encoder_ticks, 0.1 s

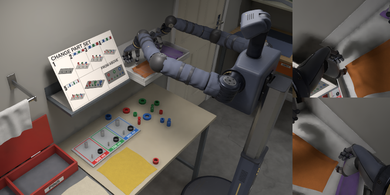R joints 81 18 -62 69 51 -88 44, 685 -101 446, -14 1 -99, 99 -3 -14, 28, tips 15 26 124, 21 68 125, 4 68 125, -12 69 122, -28 70 110. L joints 103 22 -104 65 84 -62 42, 705 115 443, -10 1 -99, -99 8 10, 27, tips 15 -26 125, 21 -68 126, 4 -68 125, -13 -68 122, -27 -70 109. Torso joints 900. Base. Camera -308 1377 1431, 46 -64 -62, -79 -61 4
2966,2253,1338,2828,2629,1043,2546,28,15,26,124,21,68,125,4,68,125,-12,69,122,-28,70,110,3214,2293,860,2787,3008,1343,2531,27,15,-26,125,21,-68,126,4,-68,125,-13,-68,122,-27,-70,109,900,0,0,2048

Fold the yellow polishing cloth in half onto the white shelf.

2954,2290,1340,2925,2610,1040,2576,56,15,11,124,21,83,125,4,83,125,-12,81,122,-28,86,110,3239,2328,848,2877,2959,1354,2609,54,15,-11,125,21,-83,126,4,-82,125,-12,-81,122,-27,-85,109,900,0,0,2048
